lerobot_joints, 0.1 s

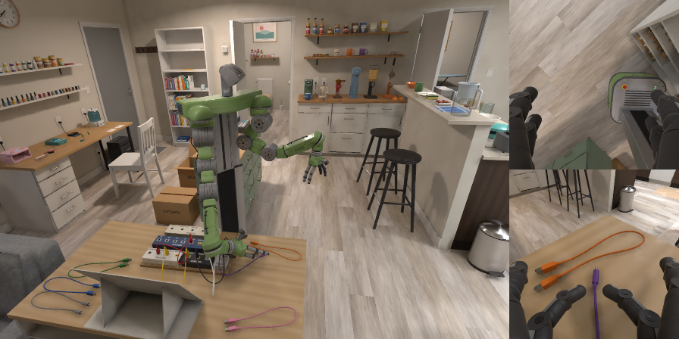R joints 28 17 38 24 105 -137 27, 521 -213 860, 0 87 -50, 100 0 0, 126, tips 18 -84 142, 18 83 143, -18 18 146, -18 -18 147. L joints 34 -40 96 62 74 -163 130, 363 385 980, 0 0 -100, 0 -100 0, 126, tips 18 74 147, 18 -74 147, -18 -74 147, -18 74 147. Torso joints 727. Base. Camera 1382 -831 1775, -73 54 -43, 61 79 -4
{"right_j1.pos": 27.9, "right_j2.pos": 16.7, "right_j3.pos": 37.8, "right_j4.pos": 24.0, "right_j5.pos": 104.8, "right_j6.pos": -136.8, "right_j7.pos": 26.6, "right_grip.pos": 100, "right_thumb_x.pos": 18.2, "right_thumb_y.pos": -83.6, "right_thumb_z.pos": 142.5, "right_index_x.pos": 18.4, "right_index_y.pos": 82.7, "right_index_z.pos": 142.9, "right_middle_x.pos": -18.4, "right_middle_y.pos": 17.8, "right_middle_z.pos": 146.3, "right_ring_x.pos": -18.4, "right_ring_y.pos": -18.3, "right_ring_z.pos": 146.6, "left_j1.pos": 33.7, "left_j2.pos": -40.1, "left_j3.pos": 96.3, "left_j4.pos": 61.8, "left_j5.pos": 73.7, "left_j6.pos": -163.4, "left_j7.pos": 130.0, "left_grip.pos": 100, "left_thumb_x.pos": 18.4, "left_thumb_y.pos": 74.0, "left_thumb_z.pos": 146.6, "left_index_x.pos": 18.4, "left_index_y.pos": -74.1, "left_index_z.pos": 146.5, "left_middle_x.pos": -18.4, "left_middle_y.pos": -74.1, "left_middle_z.pos": 146.5, "left_ring_x.pos": -18.4, "left_ring_y.pos": 74.1, "left_ring_z.pos": 146.5, "t1.pos": 727.0, "forward.pos": 0.0, "left.pos": 0.0, "turn_left.pos": 0.0}

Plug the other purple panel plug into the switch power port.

{"right_j1.pos": 27.6, "right_j2.pos": 16.0, "right_j3.pos": 37.5, "right_j4.pos": 23.6, "right_j5.pos": 102.7, "right_j6.pos": -133.6, "right_j7.pos": 23.9, "right_grip.pos": 100, "right_thumb_x.pos": 18.2, "right_thumb_y.pos": -83.5, "right_thumb_z.pos": 142.5, "right_index_x.pos": 18.4, "right_index_y.pos": 82.2, "right_index_z.pos": 143.2, "right_middle_x.pos": -18.4, "right_middle_y.pos": 18.3, "right_middle_z.pos": 146.0, "right_ring_x.pos": -18.4, "right_ring_y.pos": -18.0, "right_ring_z.pos": 145.9, "left_j1.pos": 33.7, "left_j2.pos": -39.6, "left_j3.pos": 94.4, "left_j4.pos": 63.0, "left_j5.pos": 73.1, "left_j6.pos": -162.7, "left_j7.pos": 129.4, "left_grip.pos": 100, "left_thumb_x.pos": 18.4, "left_thumb_y.pos": 74.0, "left_thumb_z.pos": 146.6, "left_index_x.pos": 18.4, "left_index_y.pos": -74.1, "left_index_z.pos": 146.5, "left_middle_x.pos": -18.4, "left_middle_y.pos": -74.1, "left_middle_z.pos": 146.5, "left_ring_x.pos": -18.4, "left_ring_y.pos": 74.1, "left_ring_z.pos": 146.5, "t1.pos": 732.7, "forward.pos": 0.0, "left.pos": 0.1, "turn_left.pos": 0.0}
